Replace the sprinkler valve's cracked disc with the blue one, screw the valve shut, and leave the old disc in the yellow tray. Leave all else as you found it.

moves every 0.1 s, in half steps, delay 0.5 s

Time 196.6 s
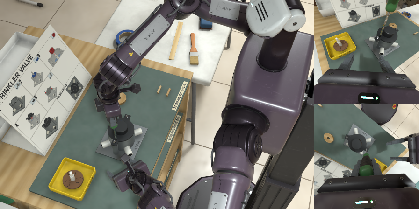C554 R463798447500600500540500408029e519707493 L469828419456565563582500557076e530749315

R503514503500484500500e494520501
R504512501498524502500
R502504500498552502500
R502504502498564502500
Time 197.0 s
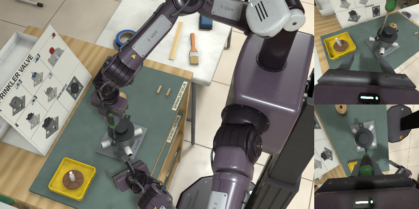C554 R463798447500600501589500454029e521702490 L468828419456565563582500557076e530749315

R502504502498566502500
R502504502498568502500e493520505
R500504500500568500500
R504504501500566502500e494516499
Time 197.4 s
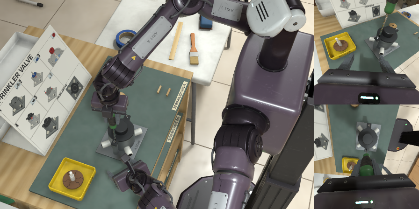C554 R463800447500600501598500480029e520704490 L469828419456565563582500557076e530749315

R503504503500566502500
R503504505498566502500
R503504503500568502500e496514499
R502504502500568500500
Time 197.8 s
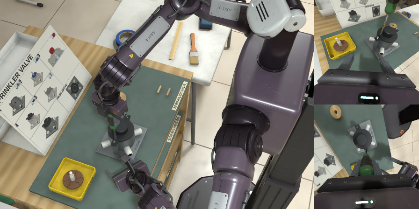C554 R463800447500600501577500437029e519708493 L469828419456565563582500557076e530749315

R501504504500562500500
R503504505500540500500
hold
hold
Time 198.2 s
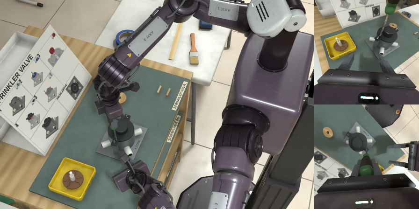C554 R463800447500600500539500408029e518711494 L469828419456565563582500557076e530749315

hold
R504496501502494500500e504486491
R504488501502480500500e507474487
R504486501502446500500e509468486
